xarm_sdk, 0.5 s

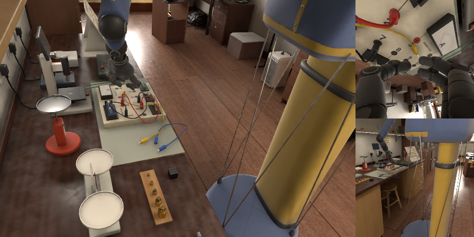R 676 -306 852, -12 -48 -87, 82 -54 18, 14, tips 0 -19 158, 15 18 160, -15 18 160. Base. Camera 733 730 1431, -24 -77 -59, -97 23 9
arm.set_servo_cartesian([675.8, -306.1, 852.3, 168.3, 27.5, 51.4])
arm.set_gripper_position(80)
arm.move_thumb(0.0, -19.2, 158.3)
arm.move_index(15.2, 17.8, 160.2)
arm.move_middle(-15.2, 17.5, 160.2)
base.move(0.0, 0.0, 0.0)

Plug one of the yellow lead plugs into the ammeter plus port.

arm.set_servo_cartesian([682.5, -307.7, 810.2, 168.3, 28.0, 57.2])
arm.move_thumb(0.0, -19.4, 158.5)
arm.move_index(15.2, 18.0, 160.3)
arm.move_middle(-15.2, 17.8, 160.3)
